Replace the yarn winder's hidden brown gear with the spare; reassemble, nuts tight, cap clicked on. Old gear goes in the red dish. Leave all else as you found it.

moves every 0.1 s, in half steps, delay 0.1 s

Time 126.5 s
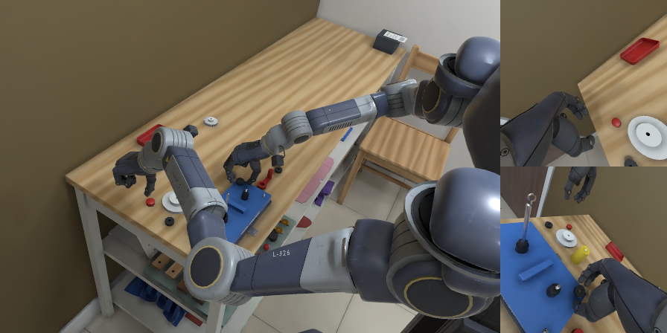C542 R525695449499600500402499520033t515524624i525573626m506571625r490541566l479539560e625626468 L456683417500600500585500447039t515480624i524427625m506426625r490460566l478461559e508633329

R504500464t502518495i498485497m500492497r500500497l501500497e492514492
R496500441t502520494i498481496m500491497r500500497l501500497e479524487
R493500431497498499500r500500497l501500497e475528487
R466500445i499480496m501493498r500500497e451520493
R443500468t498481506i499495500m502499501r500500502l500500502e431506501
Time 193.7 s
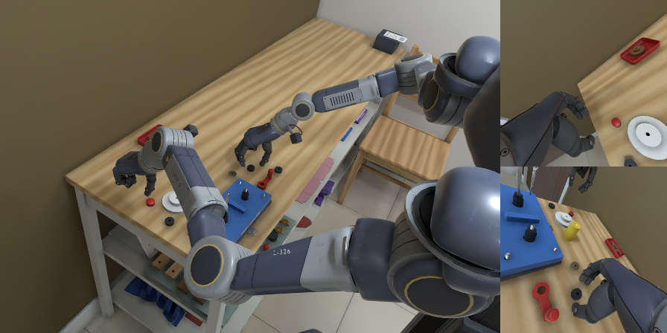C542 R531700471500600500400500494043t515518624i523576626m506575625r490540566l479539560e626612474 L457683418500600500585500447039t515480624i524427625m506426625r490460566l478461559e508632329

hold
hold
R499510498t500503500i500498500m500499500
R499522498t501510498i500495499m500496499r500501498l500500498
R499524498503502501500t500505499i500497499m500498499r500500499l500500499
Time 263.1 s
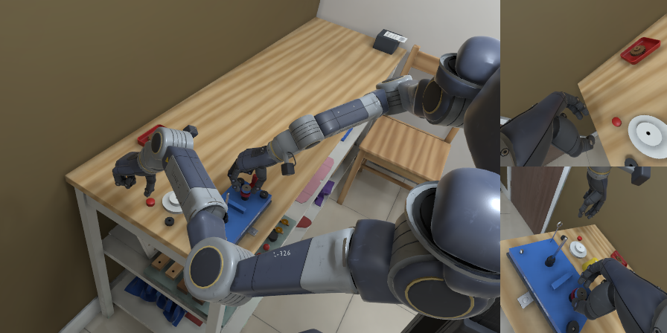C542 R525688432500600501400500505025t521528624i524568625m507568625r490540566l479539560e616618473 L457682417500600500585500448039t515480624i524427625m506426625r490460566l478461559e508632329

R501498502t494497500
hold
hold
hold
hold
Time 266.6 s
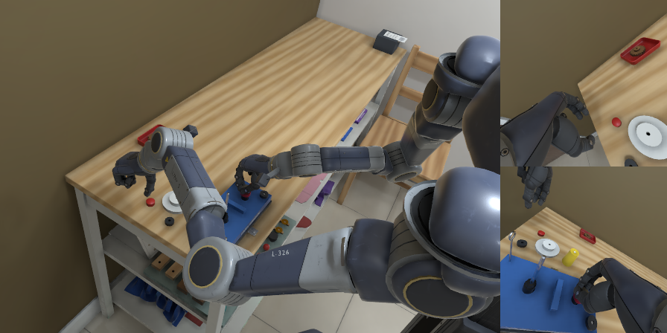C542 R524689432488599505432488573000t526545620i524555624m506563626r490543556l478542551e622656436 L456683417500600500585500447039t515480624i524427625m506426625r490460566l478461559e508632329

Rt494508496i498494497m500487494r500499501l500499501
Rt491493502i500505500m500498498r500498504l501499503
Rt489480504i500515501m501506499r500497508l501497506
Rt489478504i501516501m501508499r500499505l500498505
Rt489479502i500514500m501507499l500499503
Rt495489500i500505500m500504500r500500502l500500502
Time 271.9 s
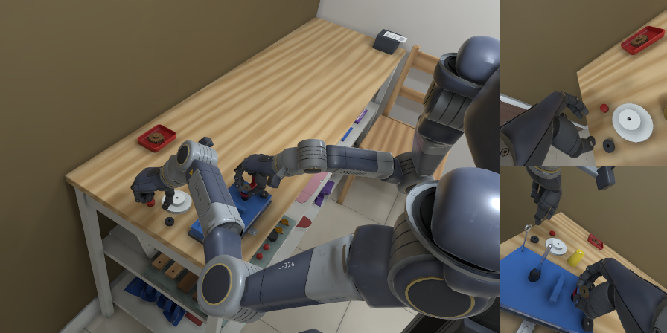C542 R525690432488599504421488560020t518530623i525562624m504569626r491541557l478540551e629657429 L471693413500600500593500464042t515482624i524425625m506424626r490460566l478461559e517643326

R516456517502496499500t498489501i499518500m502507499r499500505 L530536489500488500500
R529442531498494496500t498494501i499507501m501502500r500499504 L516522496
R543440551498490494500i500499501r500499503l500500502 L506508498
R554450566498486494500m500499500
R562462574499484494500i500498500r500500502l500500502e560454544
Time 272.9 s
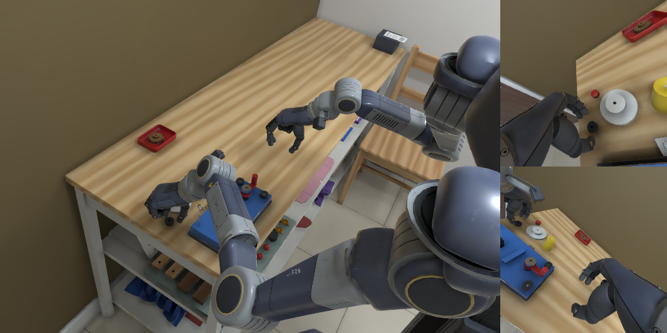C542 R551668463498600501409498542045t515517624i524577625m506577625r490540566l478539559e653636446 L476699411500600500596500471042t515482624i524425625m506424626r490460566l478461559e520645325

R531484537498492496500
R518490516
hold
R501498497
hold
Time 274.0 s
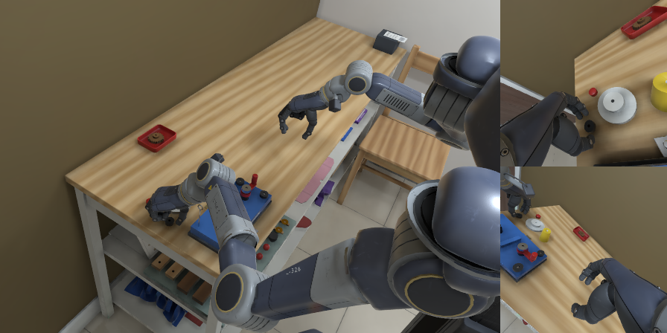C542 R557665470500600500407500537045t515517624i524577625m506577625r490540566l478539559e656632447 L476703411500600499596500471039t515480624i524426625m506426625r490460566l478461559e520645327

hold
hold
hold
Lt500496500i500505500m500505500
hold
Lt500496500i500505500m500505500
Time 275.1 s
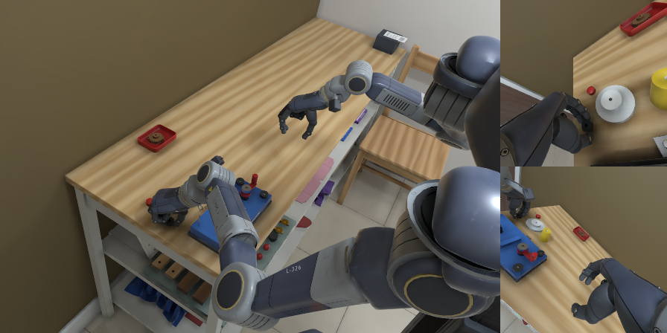C542 R557665470500600500407500537045t515517624i524577625m506577625r490540566l478539559e656632447 L476705411500600499596500471021t515473624i524437626m506437626r490460566l478461559e520645327

Lt500501500i500501500m500506500
Lt500501500m500506500
Lt501497499i499503499m500501499
Lt501490498i499506499m500501498r500500499l500500499
Lt501489498r500500497l501500497
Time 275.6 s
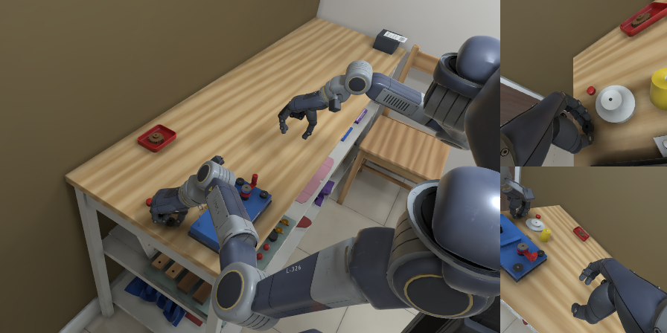C542 R557665470500600500407500537045t515517624i524577625m506577625r490540566l478539559e656632447 L476705411500600499596500471018t515473624i524439626m506440625r490460566l478461559e520645327

Lm500502499
L501492497i499506498m500503499r500500497l501499497
L503472497t501491498m500504499r500500497l501499497
L505448496
L510428493t501490498r500500497l500500498
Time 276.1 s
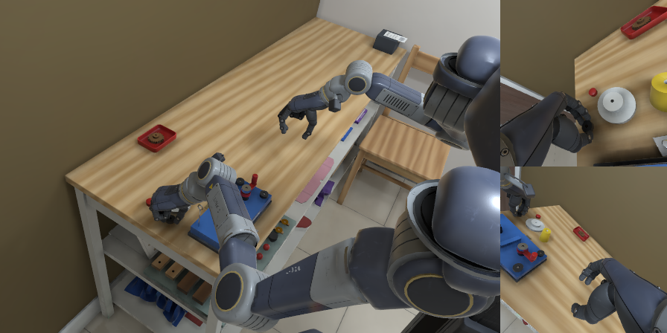C542 R557665470500600500407500537045t515517624i524577625m506577625r490540566l478539559e656632447 L477699411500600499596500471017t515472624i524439626m506440625r490460561l479460555e519645326

L516416491r500499497l500500498
L519410490t501489497i499507498m500504498l500500498e482486494
L525408487t501488497r500499498l500499498e481484497
L534414483r500499498e486488497
L549432477t502488497i498508497e496498495
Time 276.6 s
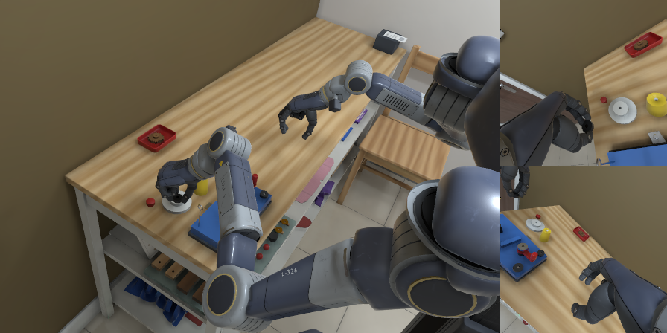C542 R557665470500600500407500537045t515517624i524577625m506577625r490540566l478539559e656632447 L483675408500600500596500471017t514472624i525440626m506440625r490459557l479459552e515642324

L569462468r499499499l500499499e512514486
L586490461e526526478
L591504459e534532477
L583520460e537534475
L565552470e546536470
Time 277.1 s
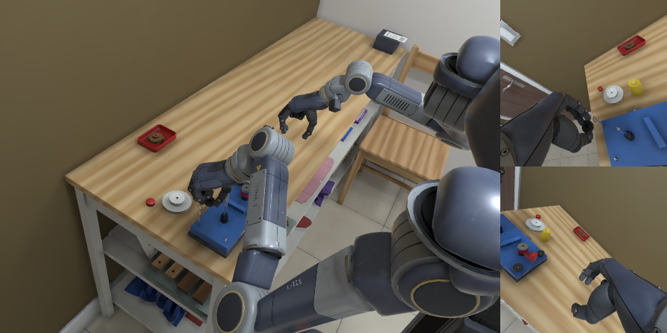C542 R557665470500600500407500537045t515517624i524577625m506577625r490540566l478539559e656632447 L505671399499600500596500471017t514472624i524440626m506441625r490458556l478458551e522649318

L547576478e549534466
L536576482
L525564487
L514548492
L505530496
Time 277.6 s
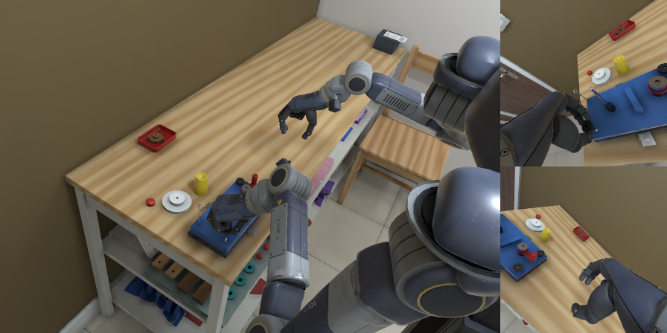C542 R557665470500600500407500537045t515517624i524577625m506577625r490540566l478539559e656632447 L513690395500600499596500471017t514472624i524440626m506441625r490458556l478458551e534656310

L501512497
hold
L501500497
hold
L499500498
L497500499
L497502499
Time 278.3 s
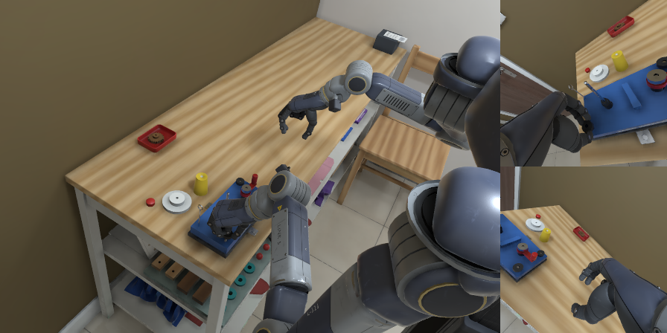C542 R557665470500600500407500537045t515517624i524577625m506577625r490540566l478539559e656632447 L513692395500600499596500471017t514472624i524440626m506441625r490458556l478458551e535657310

L499506498
L499510498
L501510497
L501508497
L501508497
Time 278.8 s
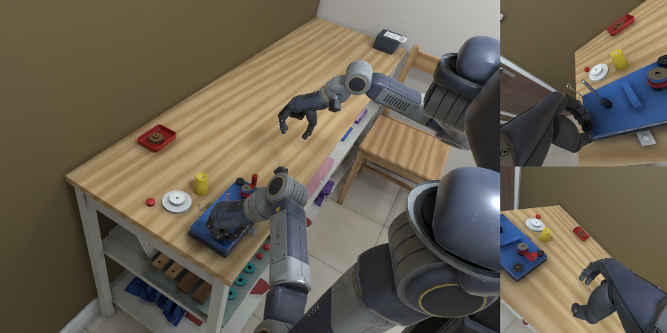C542 R557665470500600500407500537045t515517624i524577625m506577625r490540566l478539559e656632447 L513694395500600499596500471017t514472624i524440626m506441625r490458556l478458551e536657310

L501508497
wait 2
Lt503489497i499507498m500503499r500499499
Lt501496499i499503499m500501499
Lt500501500i500499500m500499500r500501500
Lt500502500i500498500m500498500r500501501
Lt500503500i500497500m500497500
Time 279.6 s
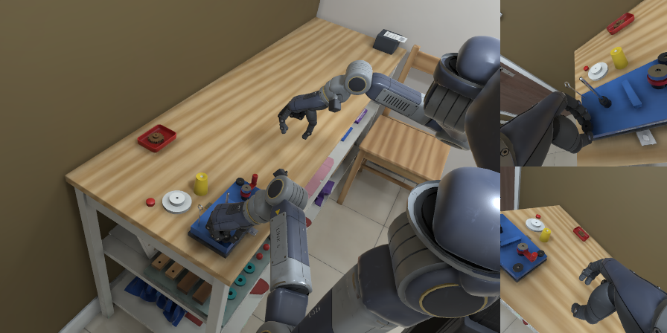C542 R557665470500600500407500537045t515517624i524577625m506577625r490540566l478539559e656632447 L513695395500600499596500471020t514473624i524438626m506439625r490458556l478458551e536657309

Lt500504500i500496500m500496500
Li500494500m500493500r500500503l500501503
Lt501500500r500501503
Ll501502506
Lt501498500m500499500r500501506l500501504
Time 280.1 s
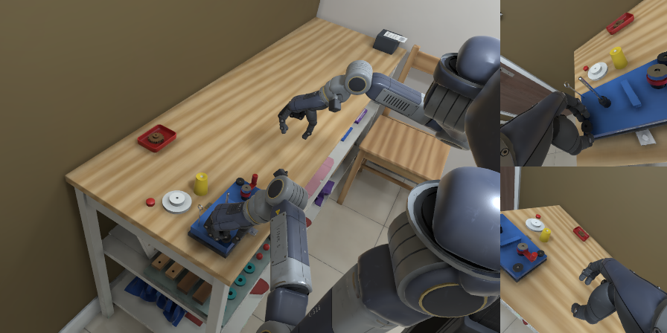C542 R557665470500600500407500537045t515517624i524577625m506577625r490540566l478539559e656632447 L513695395500600499596500471029t515476624i524432626m506432625r490459559l478460554e536657309

Ll500500503
L501500497502500499500l500500502
L503500497r500500502
L511500474l501500501e518506477
L520500450r500500501l501500501e546514454
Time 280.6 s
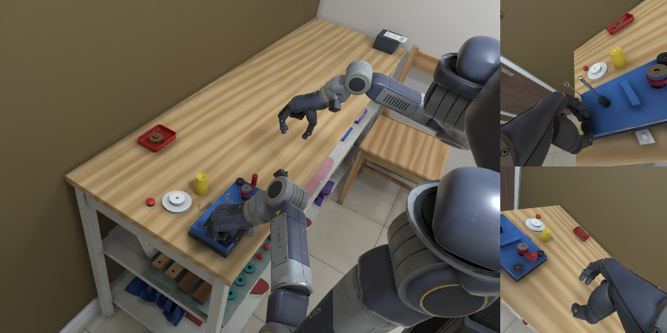C542 R557665470500600500407500537045t515517624i524577625m506577625r490540566l478539559e656632447 L514695393500600500596500471029t515475624i524431626m506432625r490460565l478461558e538658307

L520500476e532510482
L520500522i499506499e489498526
L523500549i499509498l500500501e463490551
L527500558i499511498e461486556
L499500548i499510498e462482544
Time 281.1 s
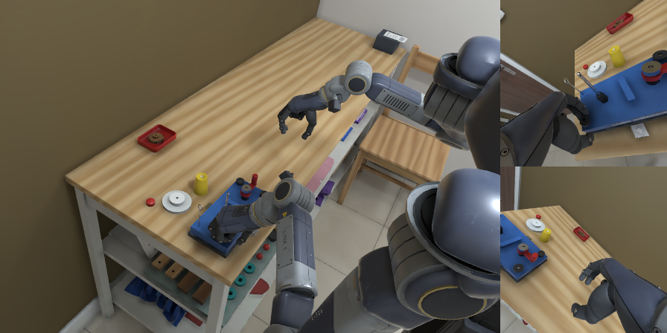C542 R556665470500600500407500537045t515517624i524577625m506577625r490540566l478539559e656632447 L517695397500600500596500472032t515475624i524432625m506424627r490460566l479461559e536657312

L457500531i500501500m501509498
L447496499i500498501
L469498463i500497501m500501500
L481500445
L481500441e535514450
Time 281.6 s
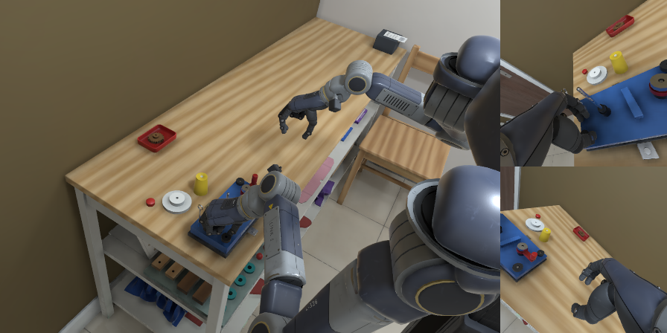C542 R557665470500600500407500537045t515517624i524577625m506577625r490540566l478539559e656632447 L510695397501600501596499470030t528477625i523432625m507432625r490460566l478461560e536657309

L509500444t486497500m500499500e546516459
L544500460t486490498e560520472
L553500497t496495499
L532498534t500499500
L524500555t502501500
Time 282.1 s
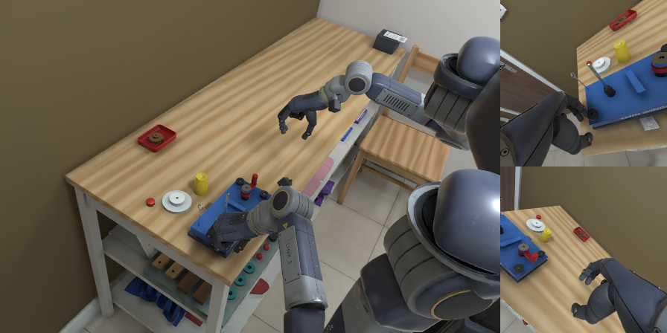C542 R556665469500600500407500537045t515517624i524577625m506577625r490540566l478539559e656632448 L515695391500600500596500472030t513474624i522426626m506432625r490460566l478461560e543660306

L528500562
L500500550i501508498
L457498531i500502499m500508498
L449496498e479490496
L469498463m500501500e509506466
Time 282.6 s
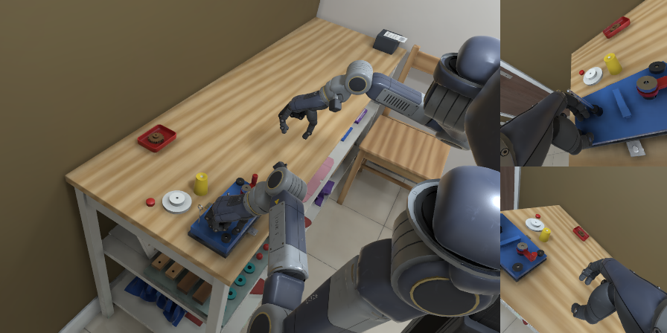C542 R557665470500600500407500537045t515517624i524577625m506577625r490540566l478539559e656632447 L511695401500600499596500471028t515475624i524433625m506432625r490460566l478461560e534656315

L481500445i500499501e533514451
L481500441e541516452
L509502444t487497500e555518461
L546500459t488489499e569520473
L554500499t496495500e529508503
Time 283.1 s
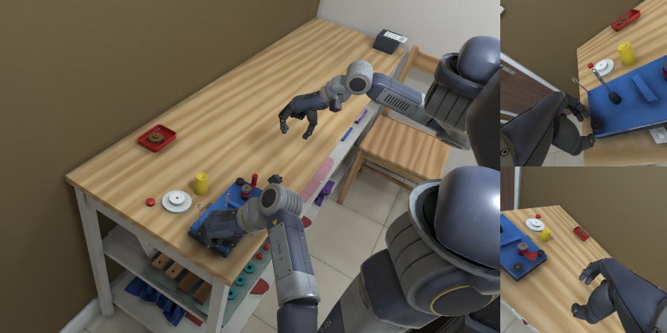C542 R557665470500600500407500537045t515517624i524577625m506577625r490540566l478539559e656632448 L513696388501600500596500471029t514476624i524432626m506432625r490460566l478461560e548661303

L532498534t500499500
L524500555
L528500562t502501500i501507498
L500498552i500508498
L458500533i500502499m501508498
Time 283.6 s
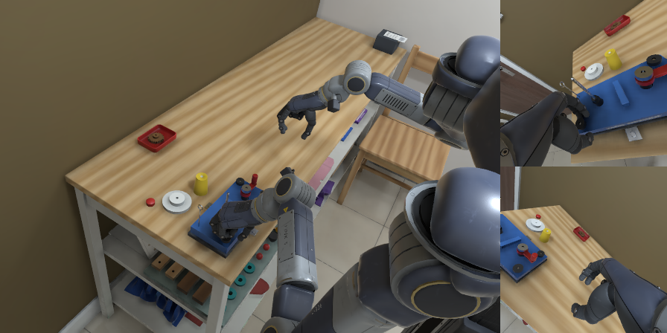C542 R557665470500600500407500537045t515517624i524577625m506577625r490540566l478539559e656632447 L517696400500600500596500471029t515475624i524432625m506430626r490460566l478461560e537657314

L448498496
L468498461i500499501m500501500e513508464
L481498445m500499501e530514453
L481500441e541516454
L509500444t486497500e558518462
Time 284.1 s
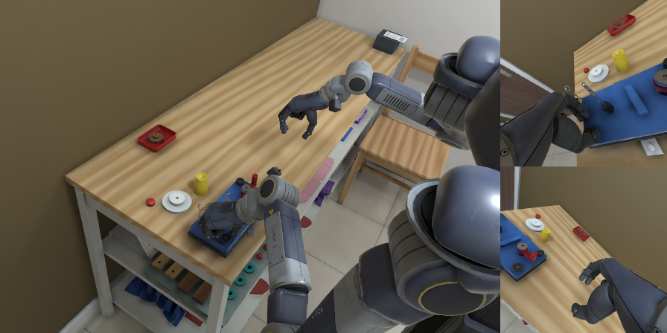C542 R557665471500600500407500538045t515517624i524577625m506577625r490540566l478539559e656632447 L509696393501600500596499471037t526484625i524432626m507432626r490460566l478461560e541659307

L546498459t486489499
L554500499t496495499
L530500535t500499500
L524500555t502501500
L528500562i501506499
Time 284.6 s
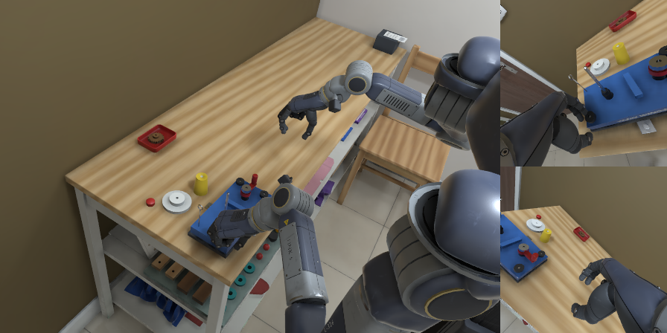C542 R556665470500600500407500537045t515517624i524577625m506577625r490540566l478539559e656632447 L516695394499600500596500472032t514474624i524426626m506428626r490460566l478461560e543660309

L500498552i500508498
L457498531i500502499m500508497
L448496496m500503499e479492496
L469498463i500499501e511506465
L481500445e537516454
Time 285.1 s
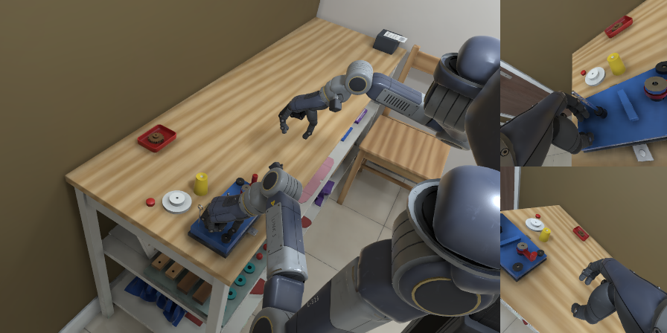C542 R557665470500600500407500537045t515517624i524577625m506577625r490540566l478539559e656632447 L510695399501600500596499471028t520475625i524432625m507432625r490460566l478461560e537657312

L480500443e542516456
L499500468t486497500
L527498506t486489498
L533500521t493491498
Lt499497499
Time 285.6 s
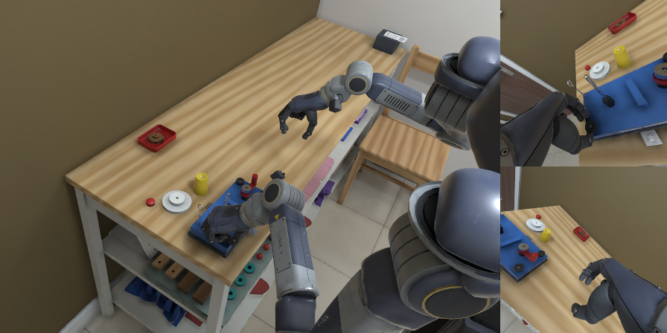C542 R557665470500600500407500537045t515517624i524577625m506577625r490540566l478539559e656632448 L513695395500600500596500471027t512474624i524432626m507432625r490460566l478461560e541659309

Lt503501500
Lt505501501
L504498494t504501501
L509500475
L518502451
